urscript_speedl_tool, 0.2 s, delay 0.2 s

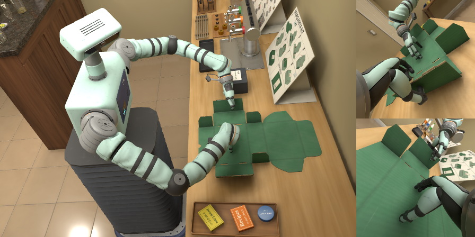R 44 1102 895, 1 100 1, 29 -1 96, 73, tips 13 -4 104, 18 82 106, 3 82 104. L 56 1065 1081, 4 99 -16, -21 17 96, 26, tips 14 -14 90, 13 -67 92, 5 -36 62. Base. Camera 1116, -13 71 70, 98 18 0

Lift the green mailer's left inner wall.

speedl(in_tool([0.000, 0.000, 0.000, 0.00, 0.00, 0.00]), a=5) # right
rq_move(27) # right
set_thumb([0.000, 0.000, 0.000]) # right
set_index([0.000, 0.000, 0.000]) # right
set_middle([0.000, 0.000, 0.000]) # right
speedl(in_tool([0.009, -0.039, -0.052, -0.16, 0.02, 0.00]), a=5) # left
rq_move(164) # left
set_thumb([-0.003, 0.005, 0.000]) # left
set_index([0.000, 0.000, 0.000]) # left
set_middle([0.000, 0.000, 0.000]) # left
set_base([0.000, 0.000, 0.00])
